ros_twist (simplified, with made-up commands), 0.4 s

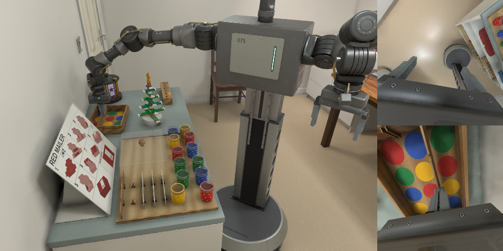R 303 -786 55, -1 -1 -100, 56 -83 0, 2. L 408 351 359, 0 0 -100, -19 -98 0, 110. Base. Camera 1228 342 801, -73 -44 -52, -51 86 -1

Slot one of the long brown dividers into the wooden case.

right_twist: {linear: {x: 0.001, y: 0.002, z: -0.020}, angular: {x: 0.00, y: 0.00, z: 0.00}}
right_gripper: {position: 0.000}
left_twist: {linear: {x: 0.000, y: 0.000, z: 0.000}, angular: {x: 0.00, y: 0.00, z: 0.00}}
left_gripper: {position: 0.110}
cmd_vel: {linear: {x: 0.000, y: 0.000}, angular: {z: 0.000}}
